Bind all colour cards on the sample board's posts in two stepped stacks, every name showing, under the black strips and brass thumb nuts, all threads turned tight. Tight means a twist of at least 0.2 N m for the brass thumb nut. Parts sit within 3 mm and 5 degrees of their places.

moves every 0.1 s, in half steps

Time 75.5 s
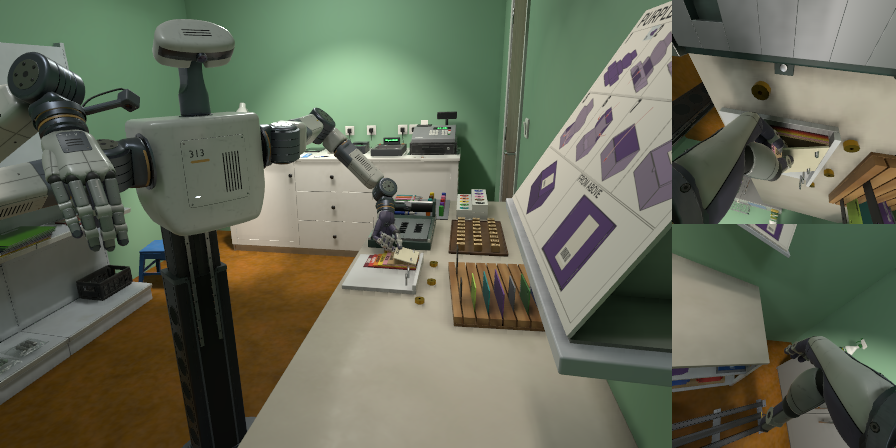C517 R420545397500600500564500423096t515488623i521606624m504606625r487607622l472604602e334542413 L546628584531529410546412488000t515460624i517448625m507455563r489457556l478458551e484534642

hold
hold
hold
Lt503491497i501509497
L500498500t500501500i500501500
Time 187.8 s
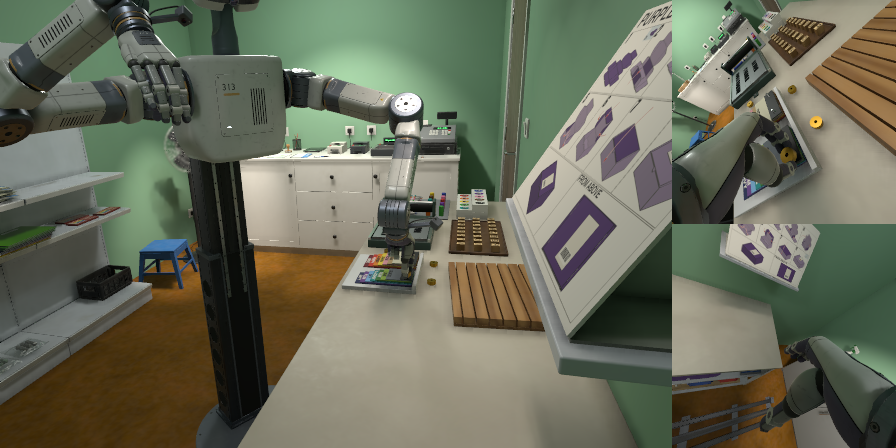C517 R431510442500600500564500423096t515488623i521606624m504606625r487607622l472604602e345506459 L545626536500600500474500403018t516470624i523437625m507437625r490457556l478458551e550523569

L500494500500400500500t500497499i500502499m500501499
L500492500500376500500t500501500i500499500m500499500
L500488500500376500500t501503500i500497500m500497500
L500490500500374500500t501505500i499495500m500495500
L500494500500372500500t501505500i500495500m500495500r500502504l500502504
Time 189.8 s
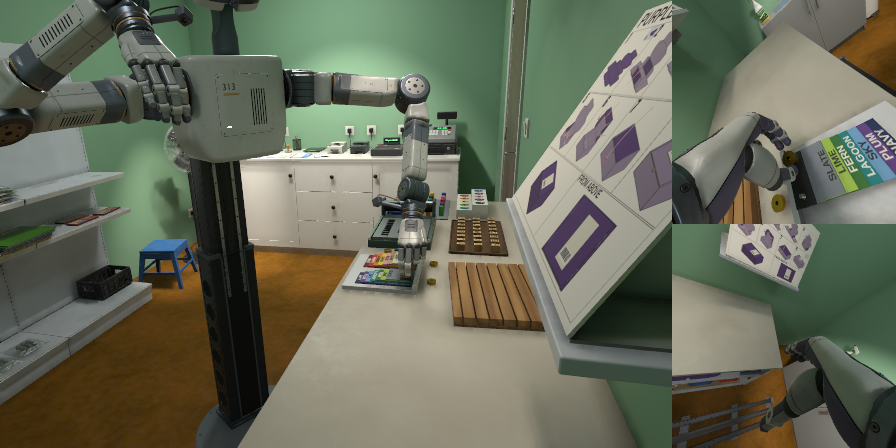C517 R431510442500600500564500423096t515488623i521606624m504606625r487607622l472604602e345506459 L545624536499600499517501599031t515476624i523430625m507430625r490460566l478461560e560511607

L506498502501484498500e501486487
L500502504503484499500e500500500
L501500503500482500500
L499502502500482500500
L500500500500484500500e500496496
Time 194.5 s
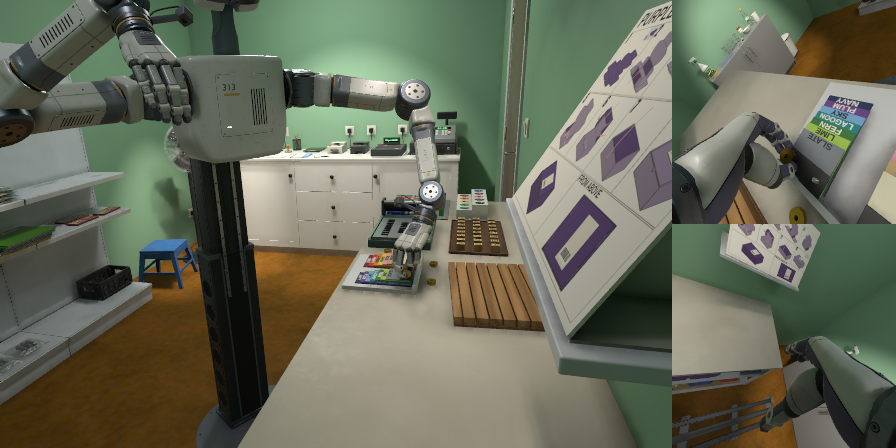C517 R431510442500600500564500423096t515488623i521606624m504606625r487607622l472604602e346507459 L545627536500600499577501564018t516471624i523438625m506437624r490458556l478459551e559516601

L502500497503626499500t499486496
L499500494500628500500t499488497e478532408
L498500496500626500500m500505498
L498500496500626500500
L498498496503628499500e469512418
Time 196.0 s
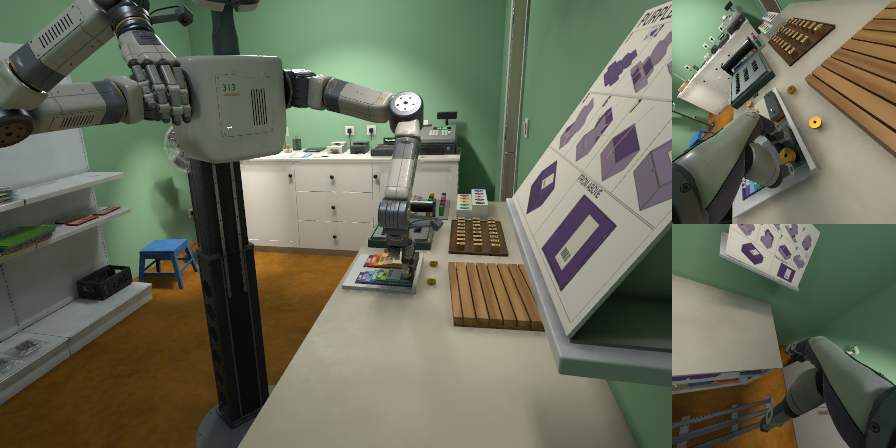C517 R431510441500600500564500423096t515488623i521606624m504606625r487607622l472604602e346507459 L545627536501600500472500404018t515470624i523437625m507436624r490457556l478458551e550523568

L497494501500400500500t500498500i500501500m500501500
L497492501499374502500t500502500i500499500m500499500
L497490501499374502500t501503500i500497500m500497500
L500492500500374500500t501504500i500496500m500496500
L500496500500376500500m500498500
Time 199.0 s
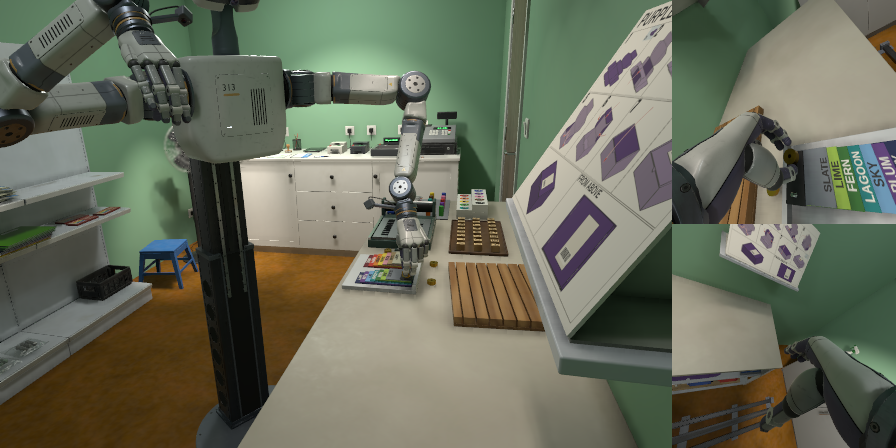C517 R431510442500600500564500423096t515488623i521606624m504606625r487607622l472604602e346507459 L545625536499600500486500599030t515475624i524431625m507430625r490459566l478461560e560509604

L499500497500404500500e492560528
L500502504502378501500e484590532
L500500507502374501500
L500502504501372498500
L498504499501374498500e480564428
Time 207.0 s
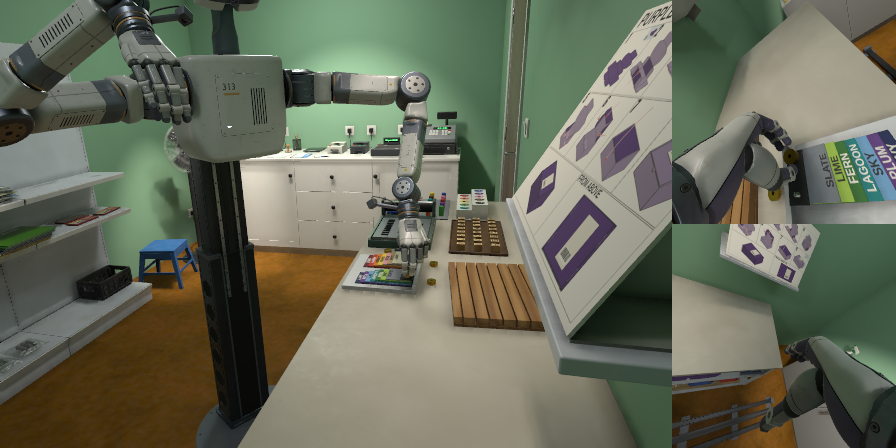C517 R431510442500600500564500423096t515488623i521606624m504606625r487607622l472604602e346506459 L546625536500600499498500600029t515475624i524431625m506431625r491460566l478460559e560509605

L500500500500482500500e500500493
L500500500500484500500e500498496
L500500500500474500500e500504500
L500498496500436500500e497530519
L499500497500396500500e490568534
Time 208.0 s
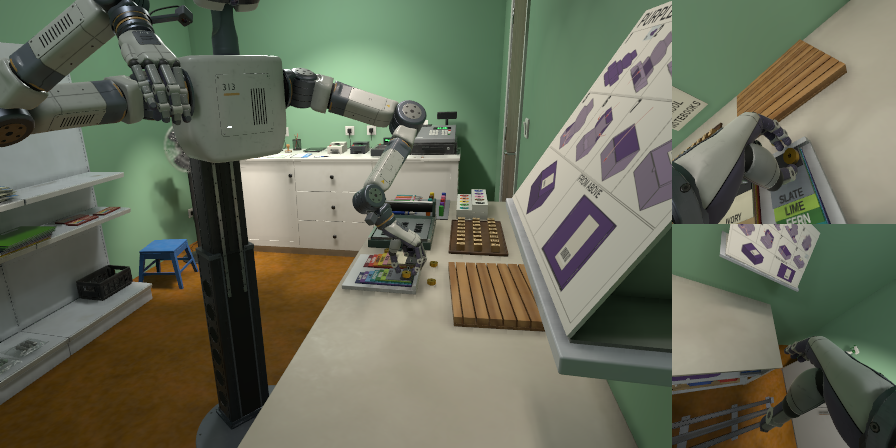C517 R431510442500600500564500423096t515488623i521606624m504606625r487607622l472604602e346506459 L545625537499600500400499508029t515475624i524431625m506431625r491460566l478460559e556530601

L499506497501372498500e470556428
L498508499501372498500
L499506497501384498500e470544450
L498504499500428500500
L501502498500472500500
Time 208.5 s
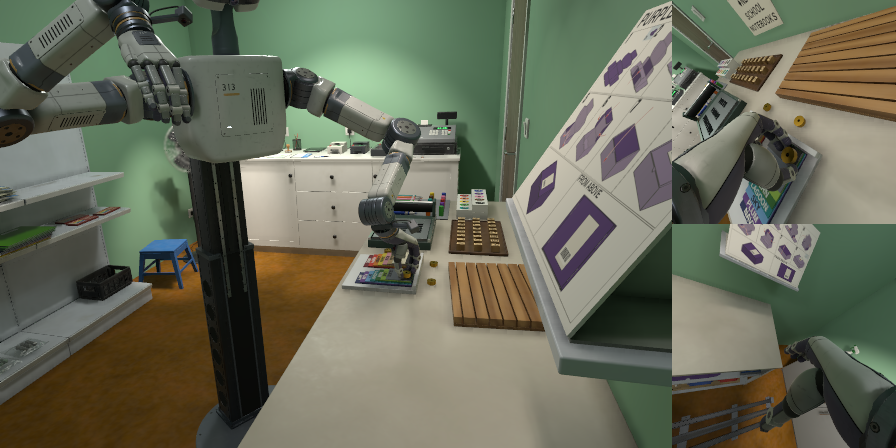C517 R431510441500600500564500423096t515488623i521606624m504606625r487607622l472604602e346507459 L545627537500600500430500428029t515475624i524431625m506431625r491460566l478460559e549542588

hold
hold
Lm500501500
Lt500496500i500504500m500504500
hold
Li500504500m500505500
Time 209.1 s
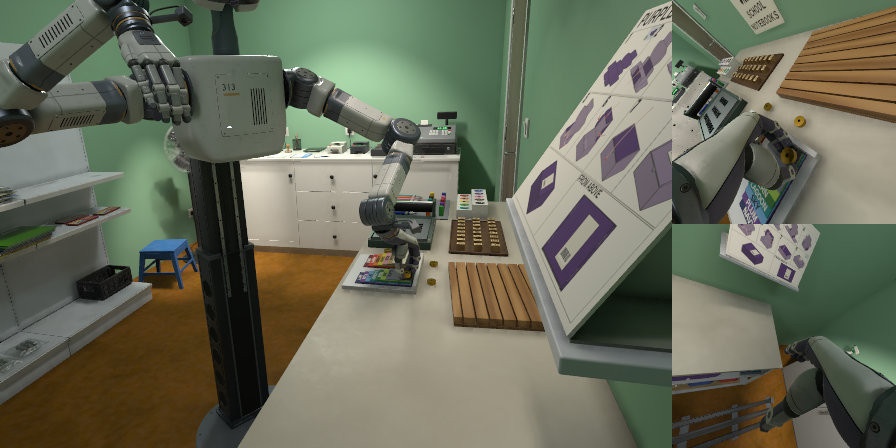C517 R431510442500600500564500423096t515488623i521606624m504606625r487607622l472604602e346507459 L545627536500600500430500428024t515473624i524433625m506434625r491460566l478460559e549542587

Lt500501500i500504500
Lt500498500i499500500m501500500
L500500500t500493498i499502499m500502498r499500499l501500499
Lt501487497i499504499m500504498r499500497l501500497
Lt501487497m500505498
L502500501500530500500t501487497i499505499m500506498r500500497
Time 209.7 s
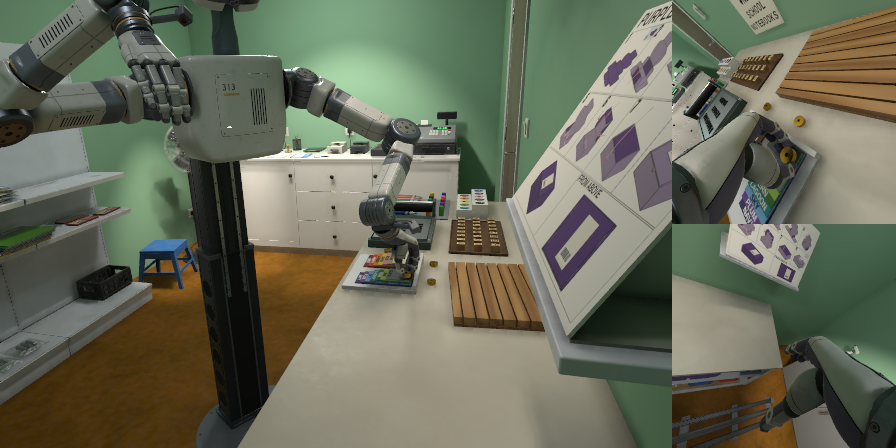C517 R431510442500600500564500423096t515488623i521606624m504606625r487607622l472604602e346507459 L545627536500600500430500428019t515470624i523436625m506437624r490460563l479460557e549542587

L502500501500578500500i499506498r500500497l501500498e519472526
L502500501498614499500m500507498l500500498
L502500501498624499500r500500497l500500498e531450555
L503500499500626500500m500506498r500499497l500500498
L503500499500626500500e526442567
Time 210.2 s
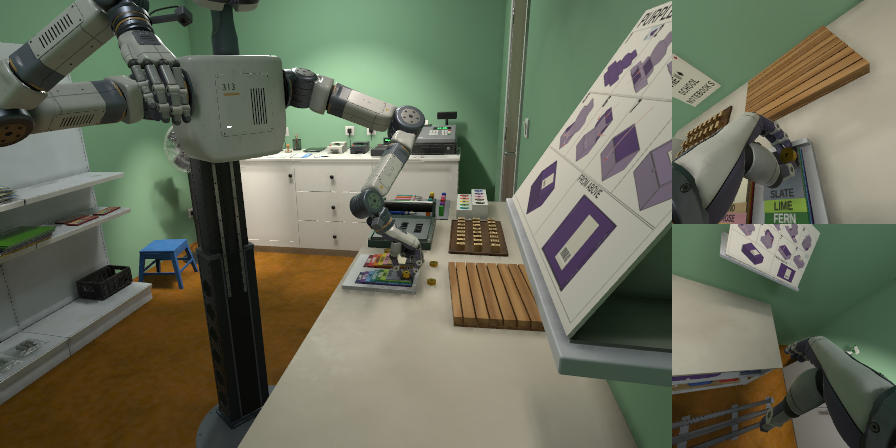C517 R431510442500600500564500423096t515488623i521606624m504606625r487607622l472604602e346506459 L545627536500600500400500510018t516471624i523437625m506438625r490460559l479460554e555532598

L503500499500626500500t500487496i500505499r500499498l500499498
L501500498499626502500
L501500498499626502500e506462568
L501500498499626502500r500499499l500499499
L501500498497628501500
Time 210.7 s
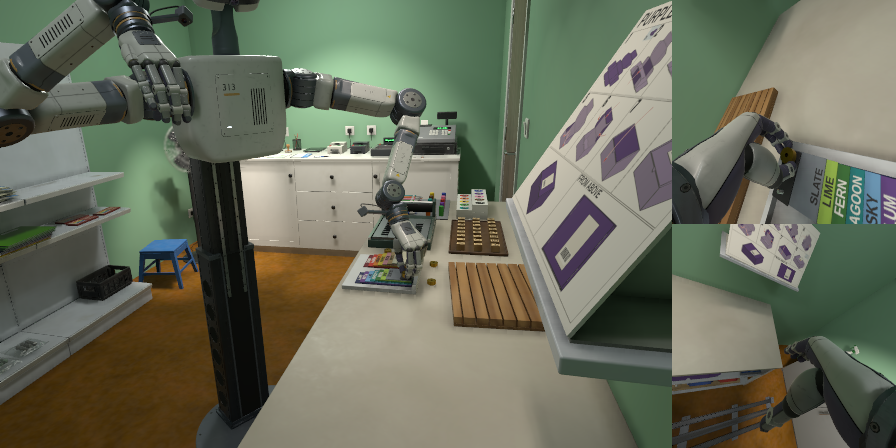C517 R431510442500600500564500423096t515488623i521606624m504606625r487607622l472604602e346507459 L545627536500600501466499594018t516470624i524437625m506437625r490459557l478459552e558520614

L500498496497626501500
L500498496499626502500r500499499
L499498494500624500500e503488428
L499498494500628500500e495524445
L498500499502626501500e489546450
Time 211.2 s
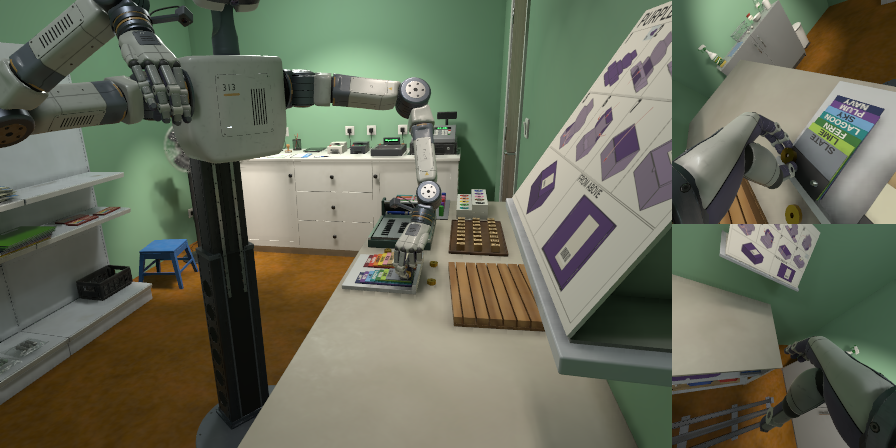C517 R431510442500600500564500423096t515488623i521606624m504606625r487607622l472604602e346507459 L545627536500600499569500572018t516471624i524437625m506438625r490457556l478458551e559514601

L498500499502626501500e484550435
L498500499503626499500e481542419
L498500499503626499500
L497498498503626499500
L498498499502624501500e471512415
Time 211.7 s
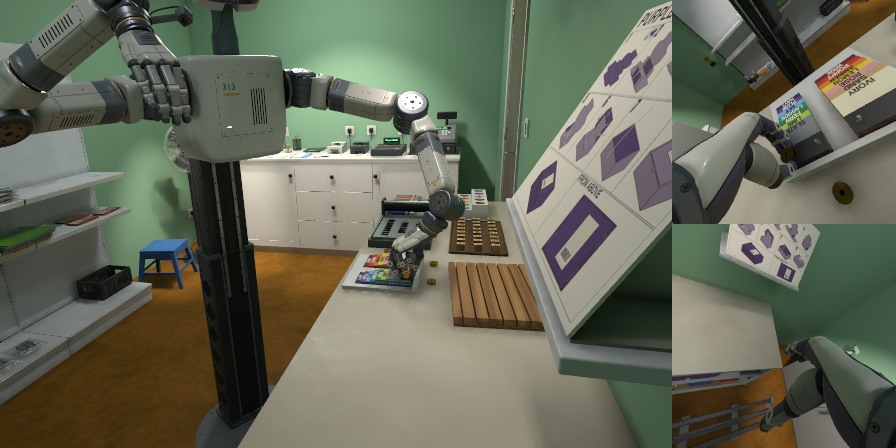C517 R431510441500600500564500423096t515488623i521606624m504606625r487607622l472604602e346507459 L545627536501600500595499469018t516470624i524437625m506437625r490457556l478458551e554523581

L497498501502624501500
L497500501500626500500e477504447
L497498501500628500500
L499498502501626498500e490500479
L499500502501624498500e497500493
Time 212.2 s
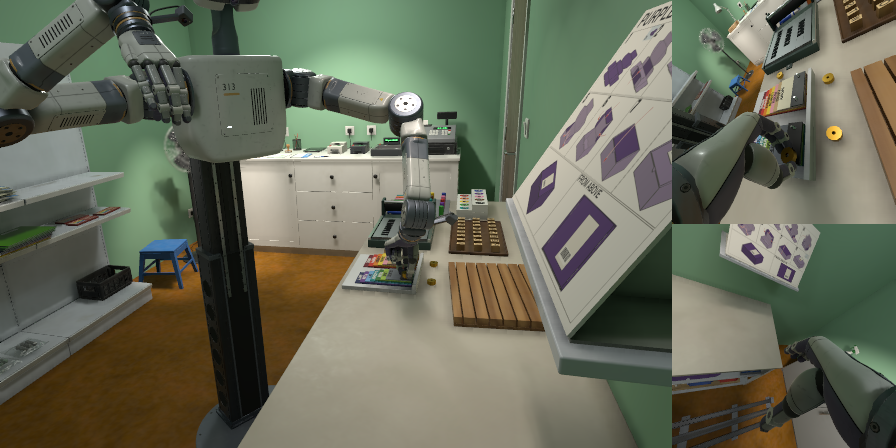C517 R431510441500600500564500423096t515488623i521606624m504606625r487607622l472604602e346506459 L545627536500600500514500401018t516470624i524437625m506437625r490457556l478458551e549523568

L499500502500594500500e502502504
L500498500500546500500
hold
hold
hold
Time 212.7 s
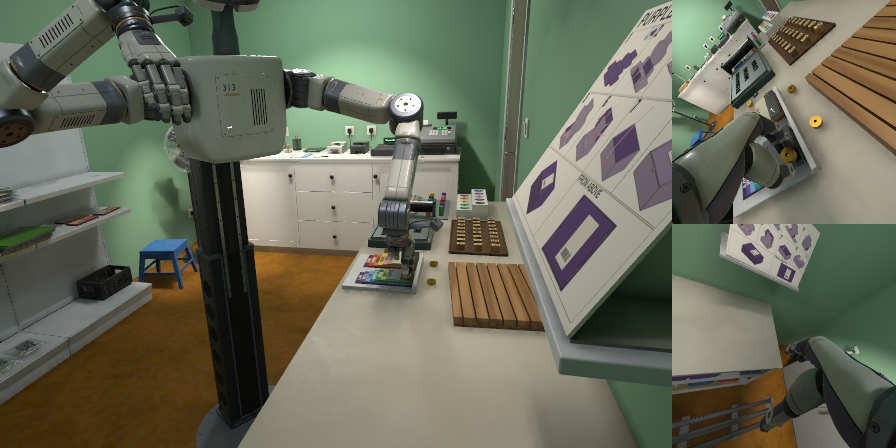C517 R431510442500600500564500423096t515488623i521606624m504606625r487607622l472604602e346507459 L545627536500600500472500404018t516470624i524437625m506437625r490457556l478458551e549524568

hold
L500498500500492500500t499488497
L500496500500452500500t499494499i499503499m500503499
L500492500498406499500t500501500i500499500m500499500
L500490500500380500500t501502500i500497500m500498500
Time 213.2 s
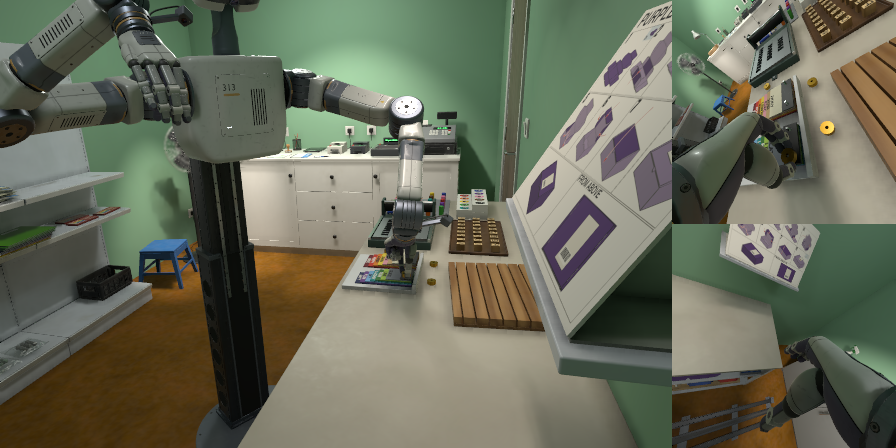C517 R431510442500600500564500423096t515488623i521606624m504606625r487607622l472604602e346507459 L545626536501600500515500401021t515471624i524436625m507435625r490457556l478458551e550526570

L498490499500372500500t501504500i500495500m500496500
L500494500500372500500i500497500
L502496501500376500500m500497500r500502502l501501502
L502498501499376502500i500499500m500498500r500502506l500501503
L502500501497374501500t500501500i500499500r500500505l500501503e522496595
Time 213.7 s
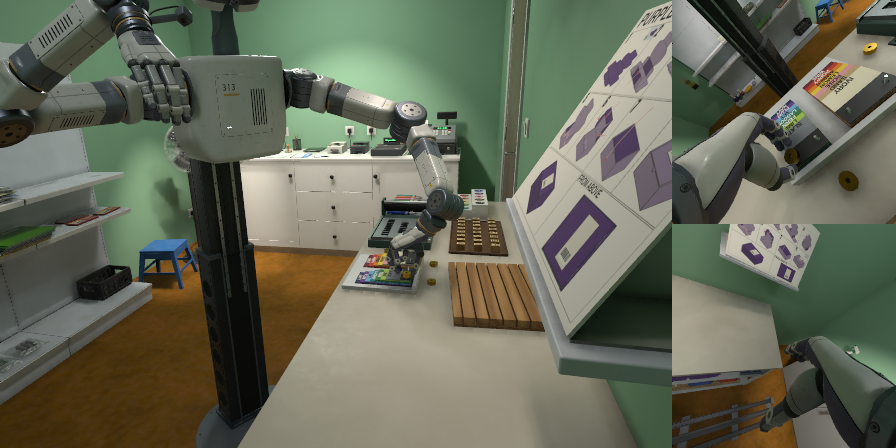C517 R431510442500600500564500423096t515488623i521606624m504606625r487607622l472604602e346507459 L545625536500600501596500470028t515475624i524432625m507431625r490459560l478459554e554530585

L501502503498374499500i500499500r500500503l501502503
L501500503498374499500r500500502l501502503
L499500502498372499500r500500502l501501503
L500500500498378499500r499500503
L499500502497396501500r500500502l500500502
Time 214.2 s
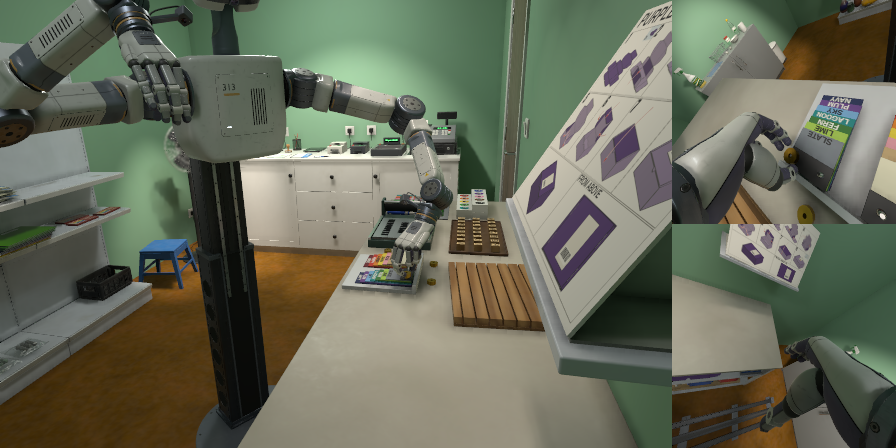C517 R431510442500600500564500423096t515488623i521606624m504606625r487607622l472604602e346507459 L546625536500600501570499572030t515475624i524431625m507431625r490459564l479461558e557526611

L497500501497420501500r500500502
L497500501498432499500l500500502
L498500499498440499500r500501501e513450487
L498500499498458499500r500501501
L497500498500474500500
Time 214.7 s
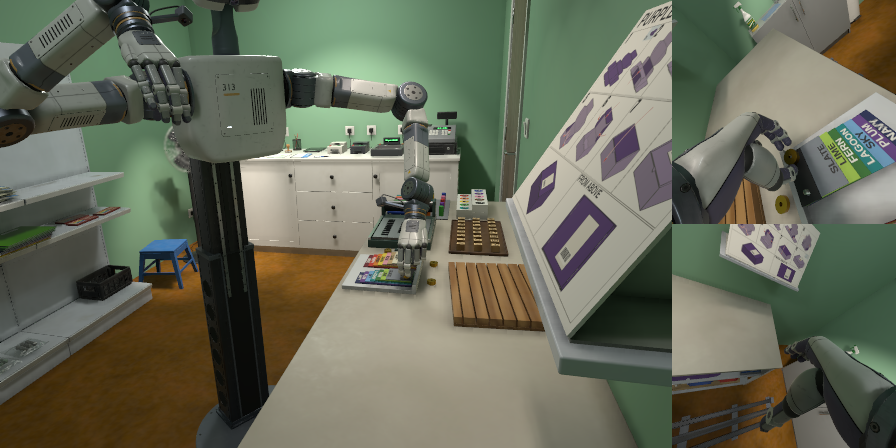C517 R431510442500600500564500423096t515488623i521606624m504606625r487607622l472604602e346507459 L546625536500600500526500597030t515475624i524431625m507431625r490460566l479461560e559516613

L494502498501482503500
L498498499499484502500
L503498502500484500500e504472464
L504498500501482498500e502482482
L502500501501482498500
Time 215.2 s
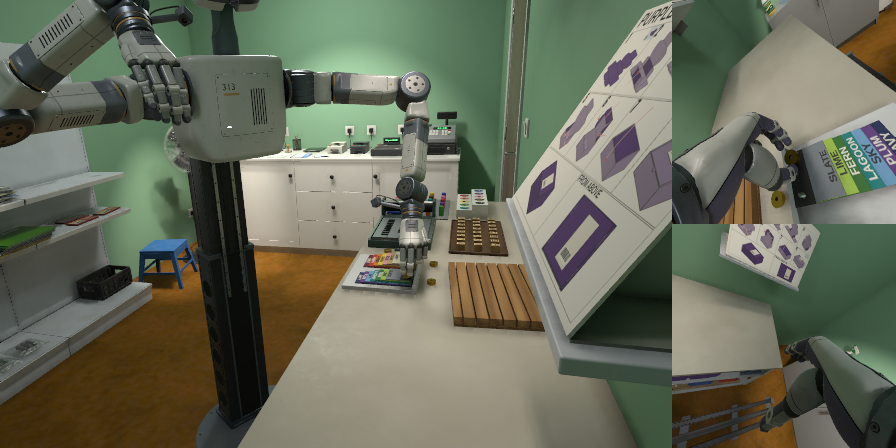C517 R431510442500600500564500423096t515488623i521606624m504606625r487607622l472604602e346507459 L545625536499600500512500599030t515475624i524431625m507431625r490460566l479461560e560509605

L499502502500482500500e500500500
L499502502500484500500
L499502502500484500500e500502500
L501500498500482500500
L500500500500482500500e500500500
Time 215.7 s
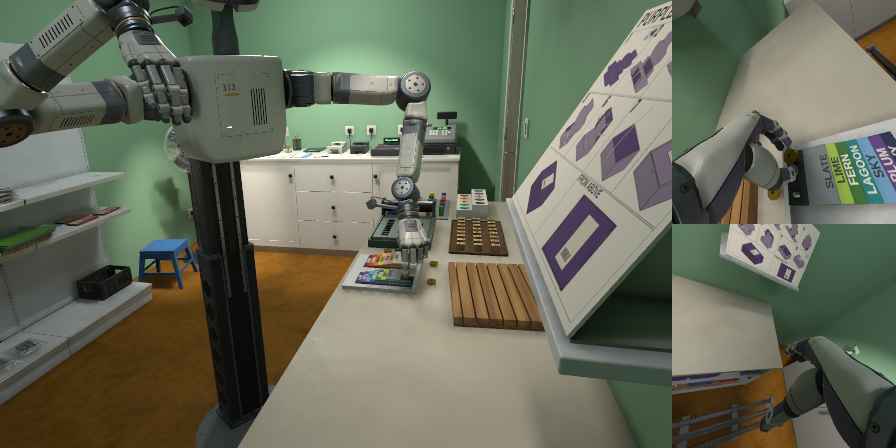C517 R431510442500600500564500423096t515488623i521606624m504606625r487607622l472604602e346507459 L546625536500600500495500600030t515475624i524431625m507431625r490460566l479461560e560509604

L498498499500482500500
L500500500500480500500e500502500
L499500497500448500500e498522511
L499500497500408500500e493554529
L498500503500382500500e486584534
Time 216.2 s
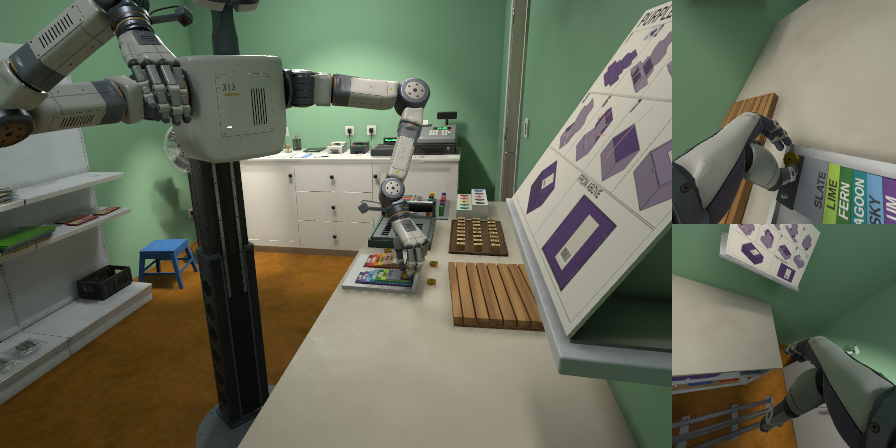C517 R431510442500600500564500423096t515488623i521606624m504606625r487607622l472604602e346507459 L545625535500600499449500586030t515475624i524431625m507431625r490460566l479461560e559514606

L500502507502374501500
L500502504502374501500
L499502497501374498500
L499506497501372498500e475562424
L499508497501372498500
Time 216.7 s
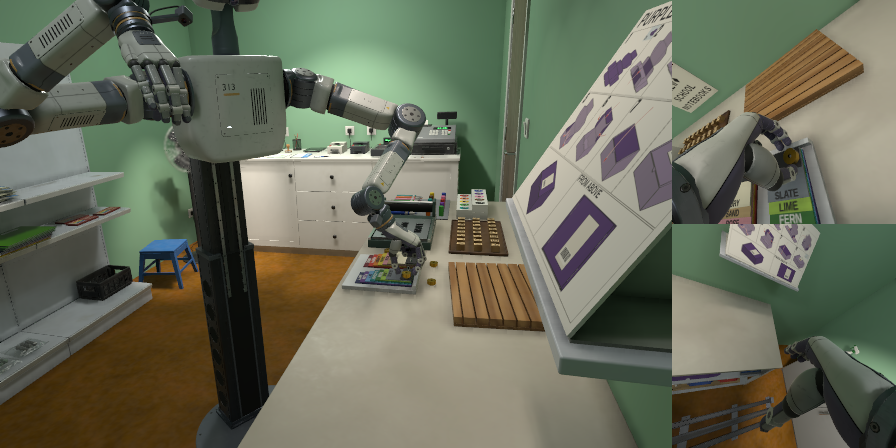C517 R431510441500600500564500423096t515488623i521606624m504606625r487607622l472604602e346507459 L545626537499600500400499492030t515475624i524431625m507431625r490460566l479461560e555532598

L499508497499370497500e468554435
L498506499501376498500e468548446
L499504497501412498500
L499502497500462500500
hold
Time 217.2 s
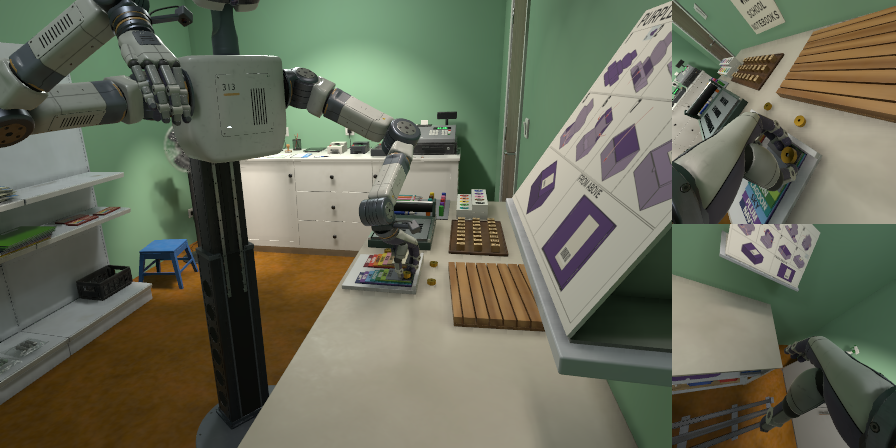C517 R431510441500600500564500423096t515488623i521606624m504606625r487607622l472604602e346507459 L545627536500600500431500428030t515475624i524431625m507431625r490460566l479461560e548542587

hold
Lt500497500i500503500m500504500
Lt500496500i500504500m500505500
Li500504500m500505500
Lt500496500i500504500m500504500
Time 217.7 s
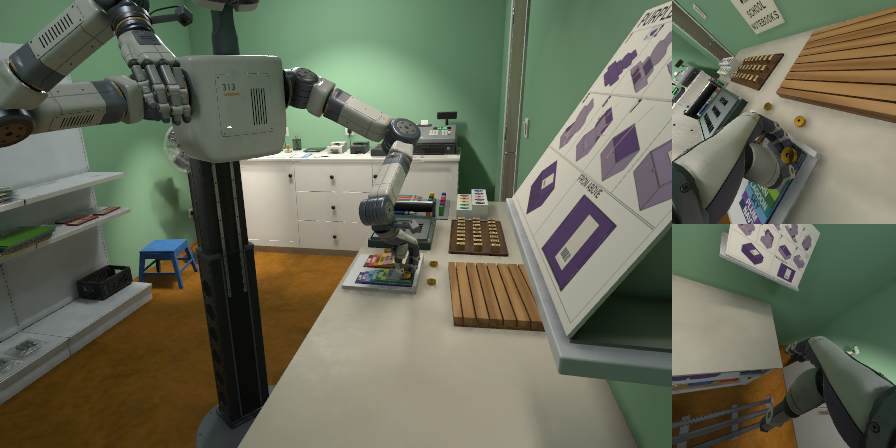C517 R431510442500600500564500423096t515488623i521606624m504606625r487607622l472604602e346507459 L545627536500600500431500428021t515472624i524435625m507436626r490460566l479461560e549542587

Lm500501500
Lt500497499i499501500m499502499r500500499l500500499
Lt500491498i499503499m499505498r500500497l501500497
Lt501489497i499504499m500506498
L500500500500502500500t500492498m500504498r500500497l501499497
L502500501500536500500t500491498i500505499m500506498r500500497l501500497
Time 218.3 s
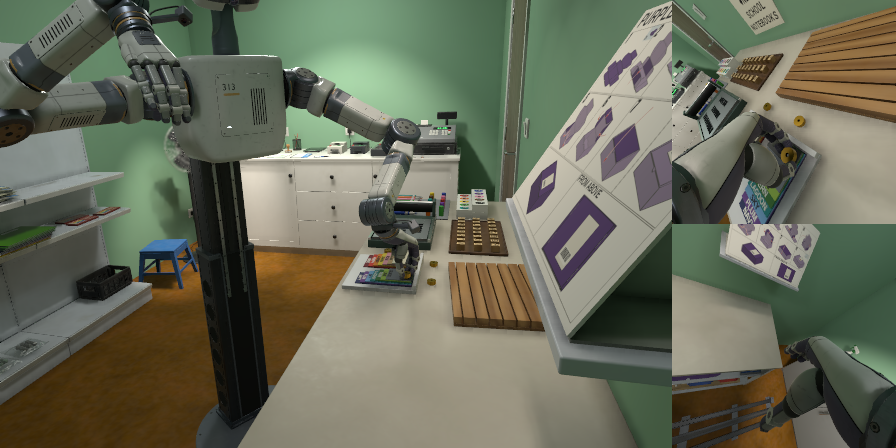C517 R431510442500600500564500423096t515488623i521606624m504606625r487607622l472604602e346507459 L545627536500600500429500430019t515470624i523436625m506436625r490460563l479461556e549542588

L502500501500578500500r500500497e520472525
L502500501500604500500r500500497l500500498
L502500501500610500500e527454546
L502500501500612500500r500499497l500500498
L503500499500610500500t500488497l500499498e523452557
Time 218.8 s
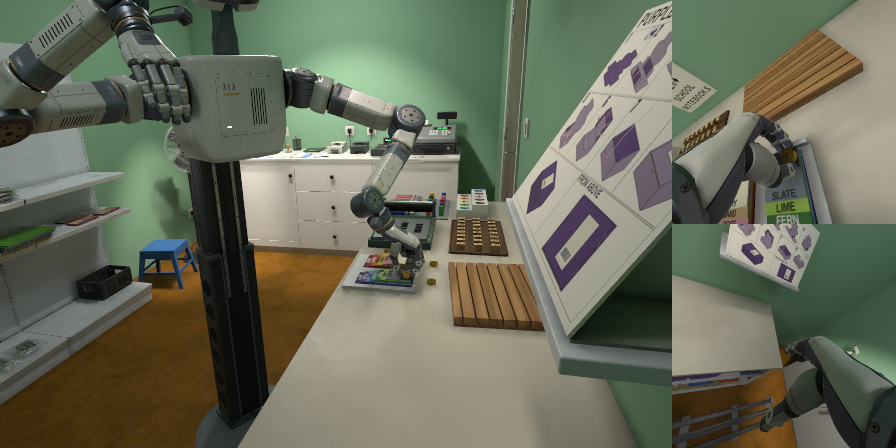C517 R431510442500600500564500423096t515488623i521606624m504606625r487607622l472604602e346507459 L545627536500600500401500514018t515471624i524437625m506437625r491460558l479461553e554533597

L501500498498610499500t500487496i499505498m500506498
L500500500499612502500t501486496r499499499l500499499
L500500500499610502500r499499499l500499499
L503500499499610502500m500507497e505464555
L501500498499610502500t500487496r500499499l500499499
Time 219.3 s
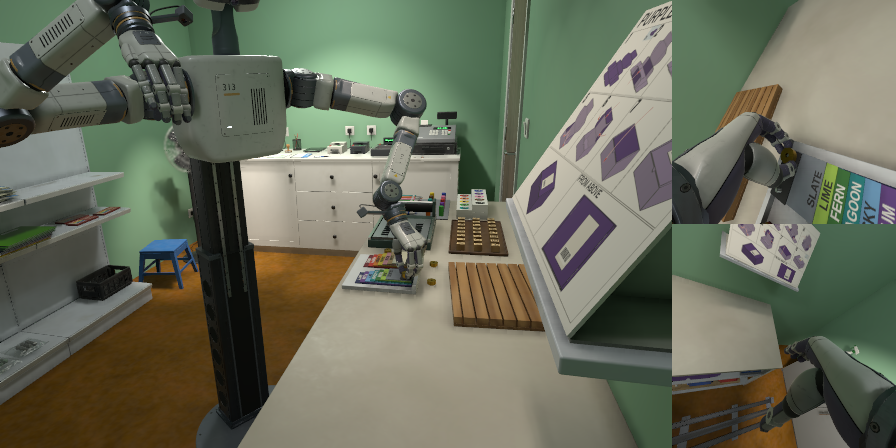C517 R431510442500600500564500423096t515488623i521606624m504606625r487607622l472604602e346507459 L545627536500600501457499590018t516470624i524437625m506437625r490459557l478459552e558522613

L501500498499610502500
L499500497497612501500
L499498497497612501500
L499498497499612502500e505476432
L498498496502610501500e499502438
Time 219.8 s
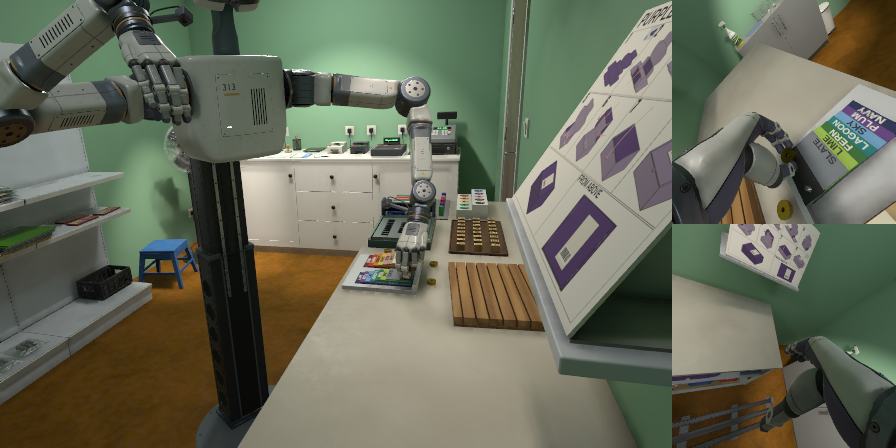C517 R431510442500600500564500423096t515488623i521606624m504606625r487607622l472604602e346507459 L545627536500600499551501586018t516470624i524437625m506437625r490458556l478458551e560513604

L499498497502576501500
hold
L498498499500506500500t498488497i499505499m500506498r500499499
Lt498491498i499504500m500504499
Li499504499
